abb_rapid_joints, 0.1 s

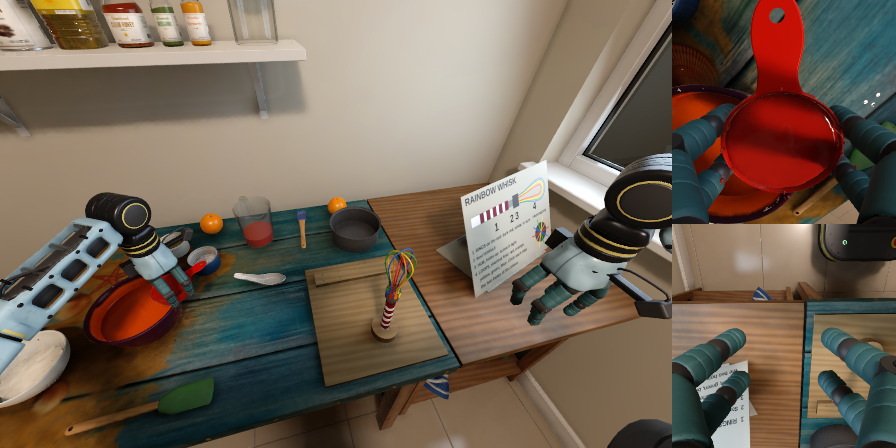R joints 128 111 -106 133 95 -113 -65, 285 -408 1021, 0 0 -100, -1 100 0, 53, tips 19 -35 131, 19 35 131, -19 35 131, -19 -35 131. L joints 63 39 -54 75 65 -100 68, 561 271 899, 0 0 -100, -76 -65 0, 62, tips 18 38 131, 19 -40 131, -19 -41 131, -19 38 131. Torso joints 680. Base. Camera 136 -20 1389, 74 -17 -65, -22 -97 0
T_ROB_R: MoveAbsJ [128.1,110.8,-105.6,133.5,94.9,-113.3,-64.8], vmax, fine, tool0;
T_ROB_R: g_MoveTo 53.5;
T_ROB_R: Set_thumb [18.6,-35.1,131.5];
T_ROB_R: Set_index [18.6,34.6,131.2];
T_ROB_R: Set_middle [-18.6,35.0,130.9];
T_ROB_R: Set_ring [-18.6,-35.4,131.2];
T_ROB_L: MoveAbsJ [62.5,38.8,-54.4,75.5,65.0,-100.3,68.0], vmax, fine, tool0;
T_ROB_L: g_MoveTo 61.5;
T_ROB_L: Set_thumb [18.4,37.6,130.6];
T_ROB_L: Set_index [18.6,-40.1,131.1];
T_ROB_L: Set_middle [-18.6,-41.1,130.8];
T_ROB_L: Set_ring [-18.6,38.1,130.8];
Set_torso [679.6];
Set_base [0.0,0.0,0.0];

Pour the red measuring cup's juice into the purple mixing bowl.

T_ROB_R: g_MoveTo 54.4;
T_ROB_R: Set_thumb [18.5,-35.2,131.5];
T_ROB_R: Set_index [18.6,35.1,131.1];
T_ROB_R: Set_middle [-18.6,35.6,130.9];
T_ROB_R: Set_ring [-18.6,-35.5,131.2];
T_ROB_L: MoveAbsJ [63.7,38.9,-53.6,69.5,64.2,-99.1,66.6], vmax, fine, tool0;
T_ROB_L: g_MoveTo 46.8;
T_ROB_L: Set_thumb [18.3,28.1,129.7];
T_ROB_L: Set_index [18.6,-25.7,130.0];
T_ROB_L: Set_middle [-18.6,-24.6,129.7];
T_ROB_L: Set_ring [-18.6,22.6,129.0];
Set_base [0.0,-0.1,0.0];
